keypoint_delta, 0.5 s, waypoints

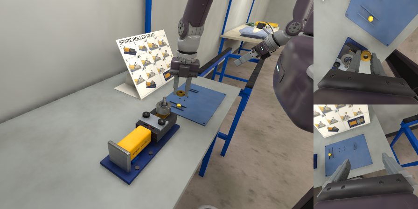R 418 244 798, -52 73 44, 65 1 76, 94. L 109 305 568, 0 100 1, 98 0 -18, 31. Base. Camera 448, 3 54 84, 100 -6 0

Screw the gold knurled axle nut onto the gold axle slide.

R500500500 L440476462490500514509500481
